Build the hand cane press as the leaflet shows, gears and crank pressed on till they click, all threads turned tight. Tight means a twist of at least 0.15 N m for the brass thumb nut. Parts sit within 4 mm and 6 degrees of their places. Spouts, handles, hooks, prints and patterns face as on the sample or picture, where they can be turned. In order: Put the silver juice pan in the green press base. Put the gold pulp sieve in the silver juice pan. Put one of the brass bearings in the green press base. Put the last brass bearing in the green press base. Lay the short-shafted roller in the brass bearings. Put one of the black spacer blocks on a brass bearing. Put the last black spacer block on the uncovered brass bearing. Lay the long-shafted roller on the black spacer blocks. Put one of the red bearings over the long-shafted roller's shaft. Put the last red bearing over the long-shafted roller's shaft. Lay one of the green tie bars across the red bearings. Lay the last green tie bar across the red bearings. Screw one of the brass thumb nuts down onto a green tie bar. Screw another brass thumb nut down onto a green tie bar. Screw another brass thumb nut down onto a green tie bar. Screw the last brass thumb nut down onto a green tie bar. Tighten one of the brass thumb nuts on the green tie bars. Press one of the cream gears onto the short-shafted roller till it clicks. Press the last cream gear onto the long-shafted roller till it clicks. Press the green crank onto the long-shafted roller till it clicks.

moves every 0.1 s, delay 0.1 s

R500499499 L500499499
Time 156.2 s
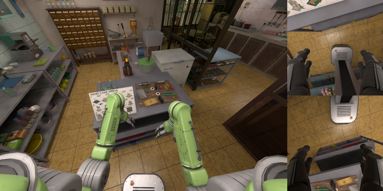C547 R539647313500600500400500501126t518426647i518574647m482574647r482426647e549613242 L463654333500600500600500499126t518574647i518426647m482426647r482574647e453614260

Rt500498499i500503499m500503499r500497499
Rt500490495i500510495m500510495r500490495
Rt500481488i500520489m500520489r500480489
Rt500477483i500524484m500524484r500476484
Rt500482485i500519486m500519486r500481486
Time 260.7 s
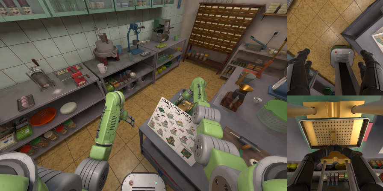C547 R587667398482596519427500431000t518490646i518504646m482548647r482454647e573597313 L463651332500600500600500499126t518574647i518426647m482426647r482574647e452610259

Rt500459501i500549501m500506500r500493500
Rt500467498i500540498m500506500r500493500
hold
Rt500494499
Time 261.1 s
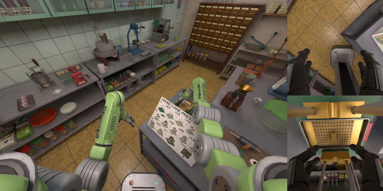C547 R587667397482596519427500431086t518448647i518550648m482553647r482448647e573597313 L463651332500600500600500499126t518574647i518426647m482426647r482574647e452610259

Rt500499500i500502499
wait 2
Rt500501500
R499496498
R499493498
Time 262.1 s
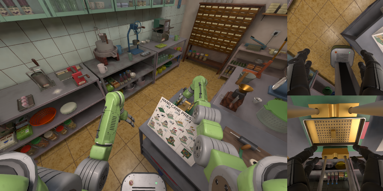C547 R587662397482596519427500431092t518446647i518554646m482554647r482446647e573596312 L463651332500600500600500499126t518574647i518426647m482426647r482574647e452610259

R499462498
R499457498
R500455498
R500458498
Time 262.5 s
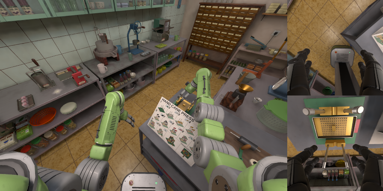C547 R587645397482596519427500431092t518446647i518554646m482554647r482446647e573591312 L463651332500600500600500499126t518574647i518426647m482426647r482574647e452610259

R499465498
R499473499
R499481499
R499488499
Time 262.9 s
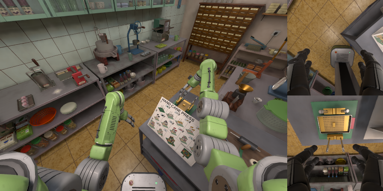C547 R587632397482596519427500431092t518446647i518554646m482554647r482446647e573583313 L463651332500600500600500499126t518574647i518426647m482426647r482574647e452610259

R499494499
hold
hold
R499500498
R500500497t500503500i500497500m500497500r500503500
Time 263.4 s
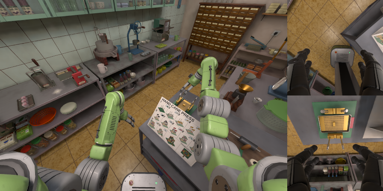C547 R587630397482596519427500431092t518446647i518554646m482554647r482446647e573581313 L463651332500600500600500499126t518574647i518426647m482426647r482574647e452610259

R502499495t500508500i500491500m500492500r500508500
R505499492t500511500i500487500m500488500r500512500
R512499487499500500500t500509500i500488500m500488500r500512500
R519500480498500500500t500506500i500495500m500495500r500505500
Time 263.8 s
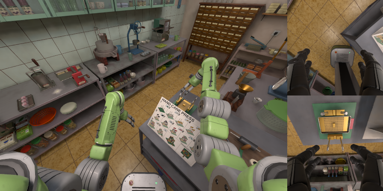C547 R588630396482596519427500431076t518454647i518546646m482547647r482453647e574582312 L463651332500600500600500499126t518574647i518426647m482426647r482574647e452610259

R526500473497500500500t500504500i500495500m500495500r500505500
R531502466495500501500t500493500i500498500m500498500r500502500
R536503462493500501500t500504499i500485498m500485498r500515498
R540505459491500501500t500503500i500499500m500498500r500502500
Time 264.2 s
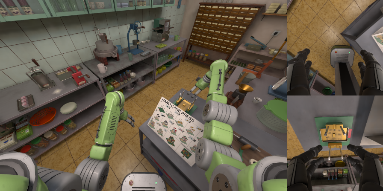C547 R599631385481597515427497431065t518458647i518539646m482539647r482461647e579583307 L463651332500600500600500499126t518574647i518426647m482426647r482574647e452610259

R541506458490500501500t500505500r500498500e522499493 Le500499502
R542506458489500501500e523499494
R542506458489500501500t500501500e523495494
R541505458490500500500
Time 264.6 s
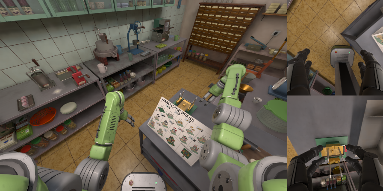C547 R617633368480598501427486433059t518462646i518537646m482536647r482463646e588582302 L463651332500600500600500499126t518574647i518426647m482426647r482574647e452609259

R541505457490500500500m500501500
R540505457491500501500
R537503461493501501500
R533502465494500500500
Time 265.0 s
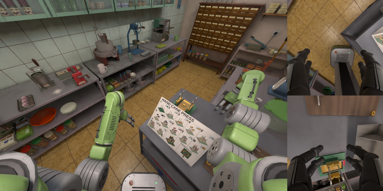C547 R636636349478597487428475436060t518462646i518538646m482537647r482462646e598579299 L463651332500600500600500499126t518574647i518426647m482426647r482574647e452610259

R527501471496500499500
R520500477498500499500
R513499484
R507499490
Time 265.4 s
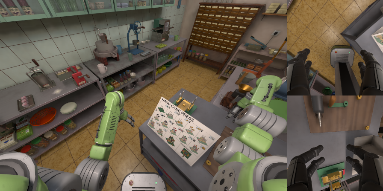C547 R648637337477596482428471438060t518462646i518538646m482538647r482462646e605578295 L463651332500600500600500499126t518574647i518426647m482426647r482574647e452610259

R502499495
hold
hold
R499499499
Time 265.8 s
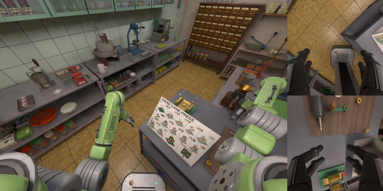C547 R650637334478596481428471437060t518462646i518538646m482538647r482462646e606578294 L463651332500600500600500499126t518574647i518426647m482426647r482574647e452610259

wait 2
R498498498500500500500
hold
B498498500
R499499499 B493493500
B486486500
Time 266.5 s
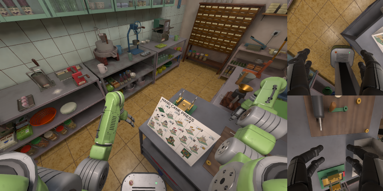C547 R650637334478596481428471438060t518462646i518538646m482538647r482462646e607578294 L463651332500600500600500499126t518574647i518426647m482426647r482574647e452610259

B479479501
B472472501
B466465501
B462460501
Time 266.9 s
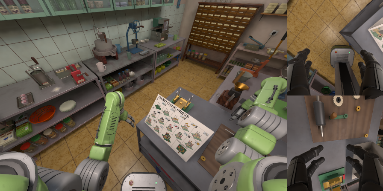C547 R651637333478596481427471438060t518462646i518538646m482538647r482462646e608578293 L464651331500600500600500499126t518574647i518426647m482426647r482574647e453609257

B458457502
B455454502
B453452502
B452451501
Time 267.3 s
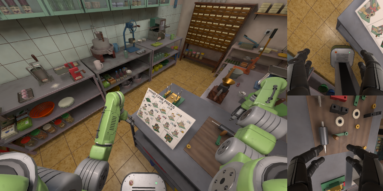C547 R651638334478596481428471438060t518462646i518538646m482538647r482462646e607578294 L463651332500600500600500499126t518574647i518426647m482426647r482574647e452609258

B452452501
B454453501
B457456502
B461460502
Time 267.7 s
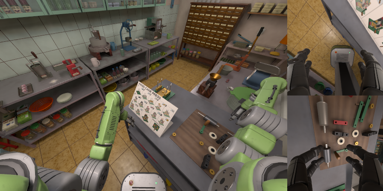C547 R650637334478596481428471437060t518462646i518538646m482538647r482462646e606578295 L463651333500600500600500499126t518574647i518426647m482426647r482574647e452610259

B466466501
B472471501
B478477501
B484484500
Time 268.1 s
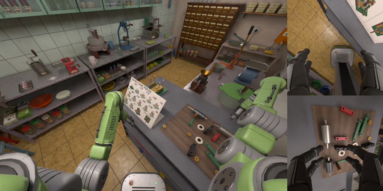C547 R650638335477596481428471437060t518462646i518538646m482538647r482462646e605578296 L462651333500600500600500499126t518574647i518426647m482426647r482574647e451610260

B492492500
hold
hold
hold
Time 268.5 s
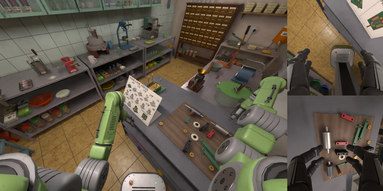C547 R650637335477596482428471437060t518462646i518538646m482538647r482462646e605578296 L462651333500600500600500499126t518574647i518426647m482426647r482574647e451610260

hold
hold
hold
hold
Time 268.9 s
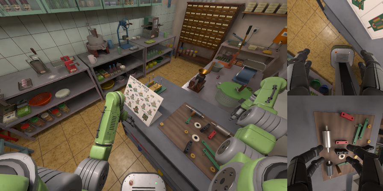C547 R651637334478596481428471438060t518462646i518538646m482538647r482462646e607578294 L463651332500600500600500499126t518574647i518426647m482426647r482574647e452609258

hold
hold
hold
R499501498 L499501499
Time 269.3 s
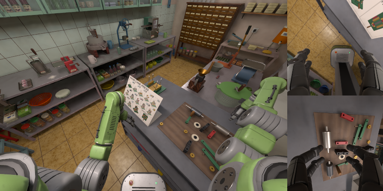C547 R650637334478596481428471438060t518462646i518538646m482538647r482462646e606578295 L463651332500600500600500499126t518574647i518426647m482426647r482574647e452610259

R499506498e501508500 L500507498e500507501
R499514498e501515501 L500515498e500515501
R499521498e500521501 L499522499e500522501
R499524499e500524501 L499525500e500524501
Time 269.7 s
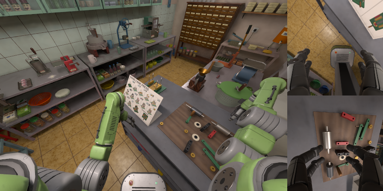C547 R650638334478596481428471437060t518462646i518538646m482538647r482462646e607578295 L463652332500600500600500499126t518574647i518426647m482426647r482574647e452610259

R498525499e500525501 L498525500e500524501
R498522499e500523501 L499522499e500523501
R498521499e500523501 L499522498e500523501
R499520498e501522501 L499521498e500523501
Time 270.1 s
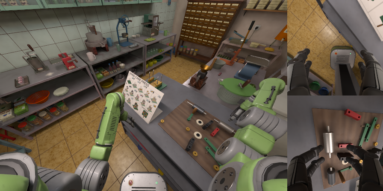C547 R650639334478596481428471438060t518462646i518538646m482538647r482462646e607579294 L463652332500600500600500499126t518574647i518426647m482426647r482574647e452610259

R499520498e501522501 L499521499e500522501
R499517499e501519501 L499518500e500519502
R498510499e501514501 L499511499e501514502
R498503499e500506501 Le500507502
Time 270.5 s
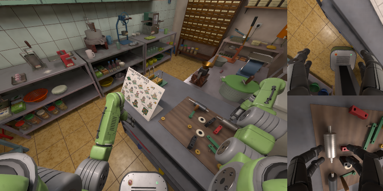C547 R651639334478596481428471438060t518462646i518538646m482538647r482462646e607579295 L463652332500600500600500499126t518574647i518426647m482426647r482574647e452610259

hold
L499500499
hold
R499499499
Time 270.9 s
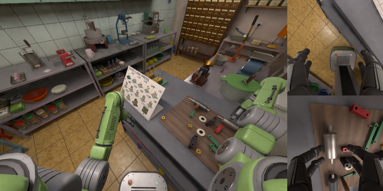C547 R650638334478596481428471437060t518462646i518538646m482538647r482462646e607578294 L463651332500600500600500499126t518574647i518426647m482426647r482574647e452610259

hold
hold
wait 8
R499503498
R499508498
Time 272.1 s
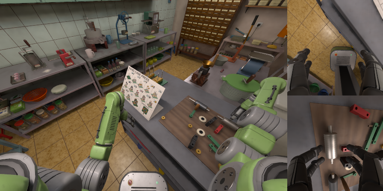C547 R651638334478596481428471437060t518462646i518538646m482538647r482462646e607578295 L463651332500600500600500499126t518574647i518426647m482426647r482574647e452610259

R499516497
R499520498
R499521498
R499518499500501499500
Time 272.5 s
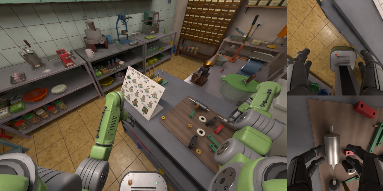C547 R651645334477596481428471438060t518462646i518538646m482538647r482462646e607583294 L463651332500600500600500499126t518574647i518426647m482426647r482574647e452610259

R498514499
R498510499
R499505498
hold
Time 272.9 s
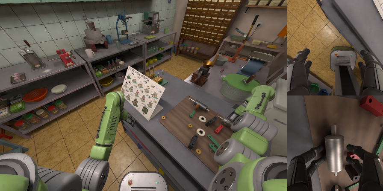C547 R650652334478596481427471438060t518462646i518538646m482538647r482462646e606588294 L463651332500600500600500499126t518574647i518426647m482426647r482574647e452610259

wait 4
R498498500
hold
R498499499
hold
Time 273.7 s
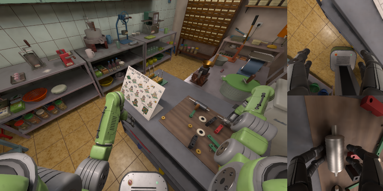C547 R651652334478596481427471438060t518462646i518538646m482538647r482462646e606588294 L463651332500600500600500499126t518574647i518426647m482426647r482574647e452610259

hold
Rt500503500i500497500m500497500r500503500
Rt500505500i500495500m500495500r500505500
Rt500505500m500495500
Rt500505500i500495500m500495500r500505500
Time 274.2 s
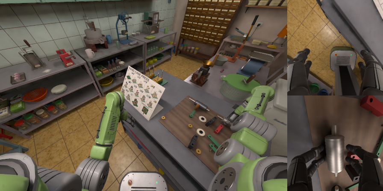C547 R650652334478596481427471438055t518465646i518535646m482535647r482465646e606588294 L463651332500600500600500499126t518574647i518426647m482426647r482574647e452610259

Rt500505500i500495500m500495500r500505500
Rt500505500i500495500m500495500
Rt500501500i500495500m500495500r500504500
Rt500506498i500492498m500491498r500508498
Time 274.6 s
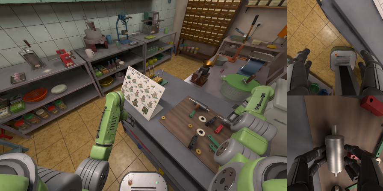C547 R650652334478596481427471438045t518470647i518531647m482531647r482469646e606588294 L463651332500600500600500499126t518574647i518426647m482426647r482574647e452610259

Rt500520494i500473491m500473491r500527492
Rt500532487i500457480m500457479r500543480
R499497499t500535484i500453475m500453474r500547475
R499494499r500546476
R499489499m500453475
R498479500500503500500
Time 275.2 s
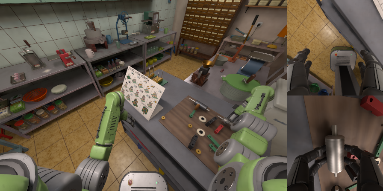C547 R650652334478596481427471438040t518472646i518528646m482528646r482472646e606588294 L463651332500600500600500499126t518574647i518426647m482426647r482574647e452610259

R495472503501508499500
R491471509501520499500e499487500
R486479515501531499500e497492500 Le500502502
R485484518501536498500e494497499 Le501503502
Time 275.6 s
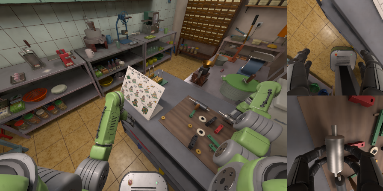C547 R648643337475596487415472455040t518472646i518528646m482528646r482472646e605584293 L463651332500600500600500499126t518574647i518426647m482426647r482574647e452610259

R484488519501537498500
R484488519500536498500e489505498
R483488519500536498500
R482487520500537497500
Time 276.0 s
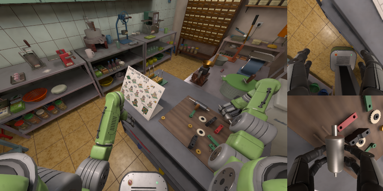C547 R642640345475597500403475499040t518472646i518528646m482528646r482472646e601585292 L463651332500600500600500499126t518574647i518426647m482426647r482574647e452611259

R481487521499537497500
R479488522499536497500
R479488523498536497500
R478488524497536497500e483505510 Le500495500
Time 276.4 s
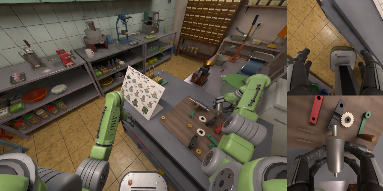C547 R634636356484598511420480556040t518472646i518528646m482528646r482472646e593586292 L463651332500600500600500499126t518574647i518426647m482426647r482574647e452611259

R476487524497536497500
R475489523496536497500
R475489523496536498500e484493516
R474490522496536499500e486494517
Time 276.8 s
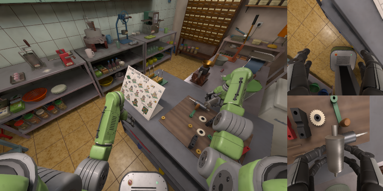C547 R624633367495599511460488591040t518472646i518528646m482528646r482472646e586586296 L463651332500600500600500499126t518574647i518426647m482426647r482574647e452609259

R474492520496537499500e487493519
R475493518496537500500e488490518
R475494516497536501500e490491518
R474494515497536501500e490492518
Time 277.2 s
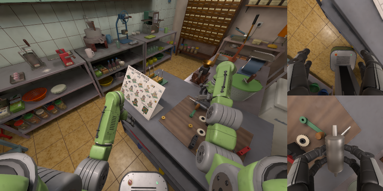C547 R614632376501600505513495599040t518472646i518528646m482528646r482472646e580583303 L463650332500600500600500499126t518574647i518426647m482426647r482574647e452609258

R474495514497536501500e490492517
R475496513498534501500e491495515 Le500499502
R477497510499530501500
R482496506500522501500
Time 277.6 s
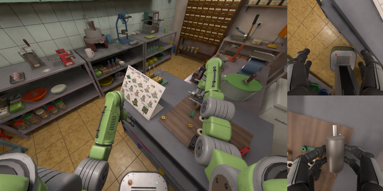C547 R604632383501600500560499580040t518472646i518528646m482528646r482472646e576581310 L463650332500600500600500499126t518574647i518426647m482426647r482574647e452609258

R489496502500514501500e497501506 Le500499502
R495495500e499504505
Re500500503
hold
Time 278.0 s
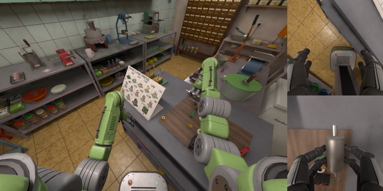C547 R600632384500600500573500568040t518472646i518528646m482528646r482472646e574581312 L463651332500600500600500499126t518574647i518426647m482426647r482574647e452609258

hold
R498495498
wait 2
R498494497
R498494497500501500500
hold
